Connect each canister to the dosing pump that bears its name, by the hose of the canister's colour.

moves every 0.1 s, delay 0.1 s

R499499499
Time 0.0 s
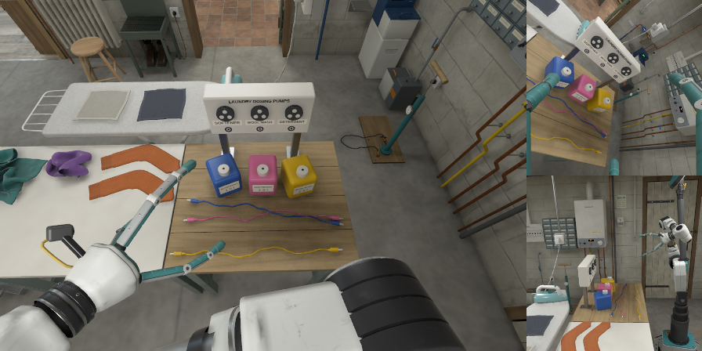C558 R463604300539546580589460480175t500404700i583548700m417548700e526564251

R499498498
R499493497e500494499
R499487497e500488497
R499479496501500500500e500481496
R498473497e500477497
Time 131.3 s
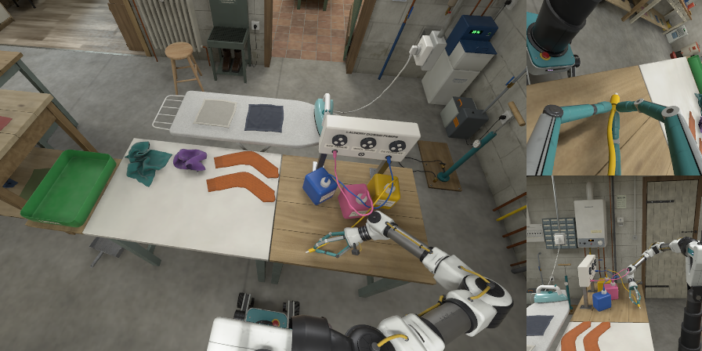C558 R560773328420560492461459583006t500489699i508505698m494504699e637675265

R541474488503507498500e515475463
R549469487504508498500
R553464486505508498500
R554460487505508498500
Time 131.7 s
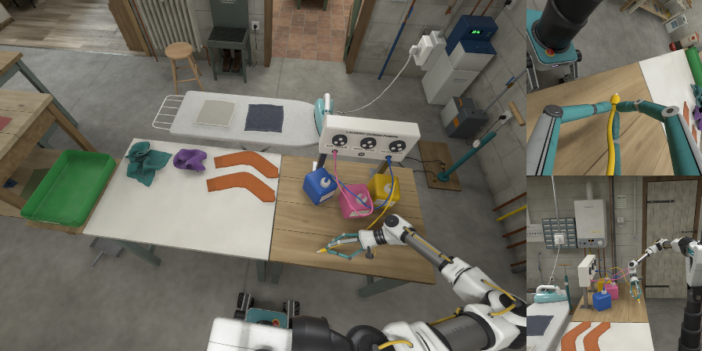C558 R573765326421561500466457584006t500489699i508505698m494504699e642667252

R551456489506508499500
R548452492508508499500
R543448495509507499500
R539444498510507498500
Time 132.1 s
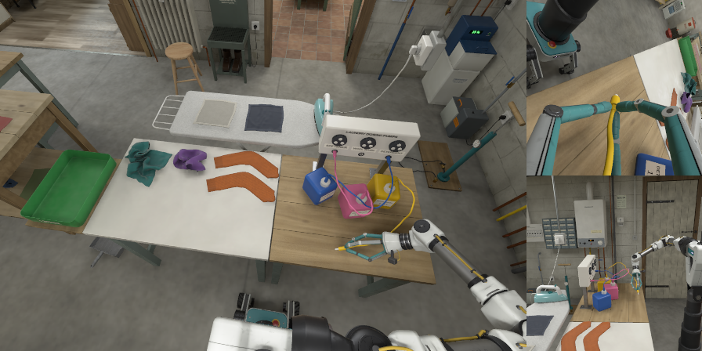C557 R589751324423562512473451583006t500489699i509505698m494504699e644659237

R535441501509507495500
R532439502508509492500
R528437505505512486500
R525436508503516481500
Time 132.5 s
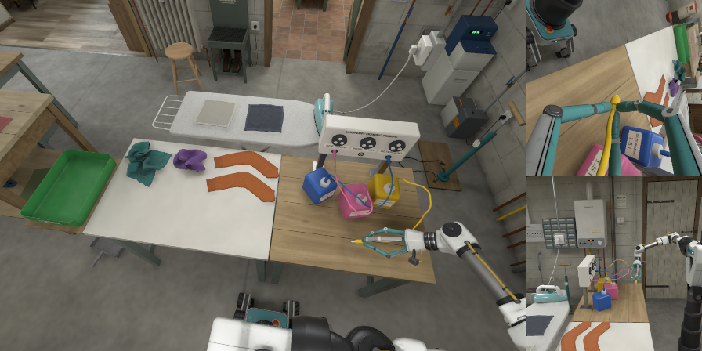C557 R600733326429566524477446581006t500489699i509505698m495504699e643652223

R522437514501520478500
R519441521501524476500e494492472
R515446531502528478500
R511452539504530480500
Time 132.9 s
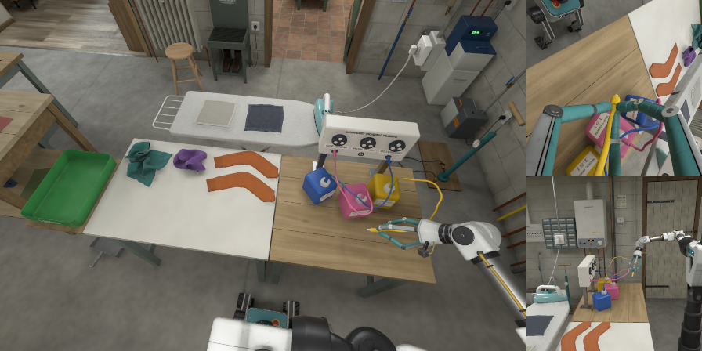C557 R609716333455581538483450585006t500489699i509505698m495504699e641648214

R506458547507532484500
R502465552510533487500
R499472555513533492500
R496478555516532495500
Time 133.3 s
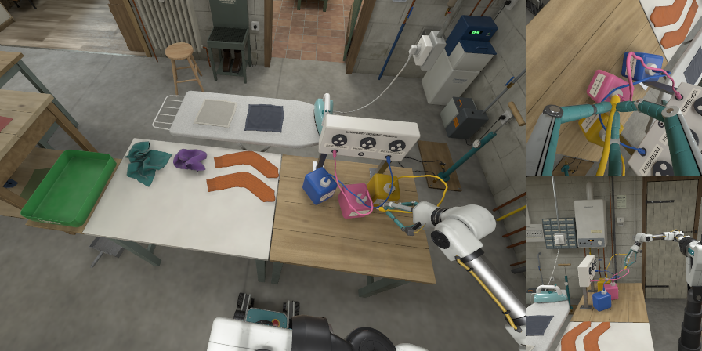C557 R614705350485582555504445583006t500489699i509505698m495504699e642649220

R494484554519531499500t500504499i497498499
R491490553522530502500i496498499m505496498
R488496553525529506500t500505499
R486503552527527508500
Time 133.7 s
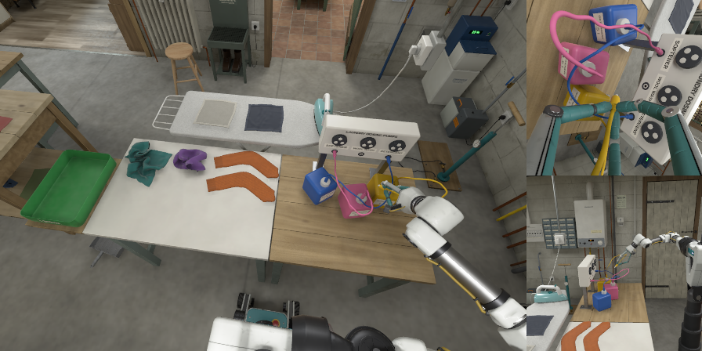C557 R614701368506569572529430565005t500489699i508505698m495504699e644654232

R484508552529524511500
R483514551530522513500e496531543
R483520549531519516500
R484526546531517517500
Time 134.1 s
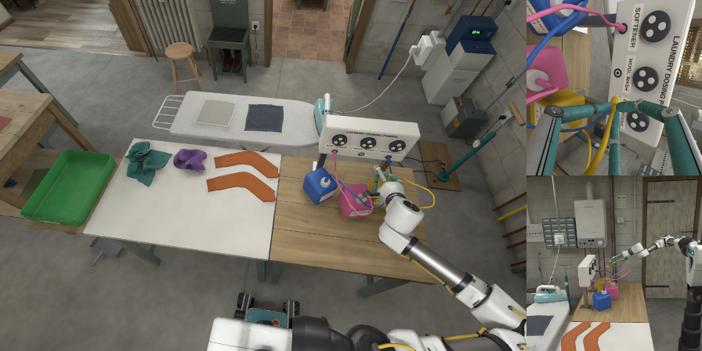C557 R611704385520547586552420531005t500490699i508505698m495504699e643664246

R486535542529515517500
R488542537526513516500
R491545530520511513500t500503499i497498500m503497499
R494543524515508510500e481541525
